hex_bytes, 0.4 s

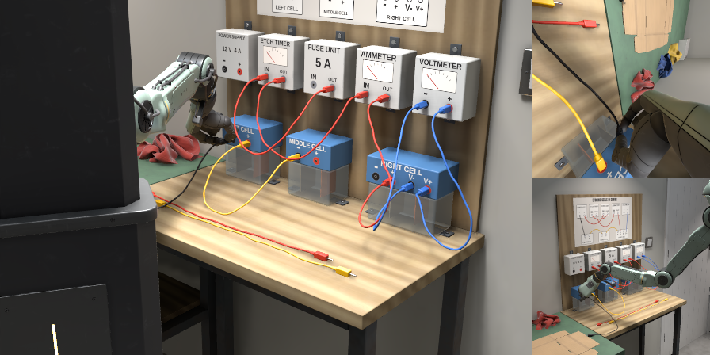R -93 489 1686, 68 63 39, -70 38 61, 0, tips 22 42 128, 25 68 131, 8 54 75, -14 52 67. Base. Camera 592, 0 33 94, 100 0 0

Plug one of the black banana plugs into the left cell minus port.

7F3801811800800800FFF8048537D18097B87CA80080080E800800800800800800
